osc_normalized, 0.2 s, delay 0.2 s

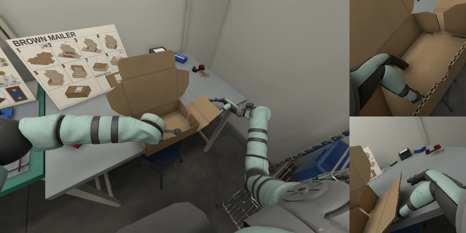R 502 -409 845, 24 92 -31, 96 -27 -3, 81, tips 12 -11 103, 18 86 105, 4 90 105. L 456 -117 819, -7 -16 -98, -99 14 5, 78, tips 13 6 104, 18 -84 105, 4 -85 105. Base. Head -22 40. Camera 174 -34 1296, 57 -29 -77, -37 -93 7

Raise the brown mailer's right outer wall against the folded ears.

[0.103, 0.199, -0.027, 0.025, 0.027, 0.208, -1.00, 0.006, 0.000, 0.000, 0.000, 0.000, 0.000, 0.000, 0.000, 0.000, 0.000, 0.000, 0.000, 0.000, 0.000, 0.000, -0.88, 0.000, 0.000, 0.000, 0.000, 0.000, 0.000, 0.000, 0.000, 0.000, 0.000, 0.000, 0.000, 0.000, 0.000]
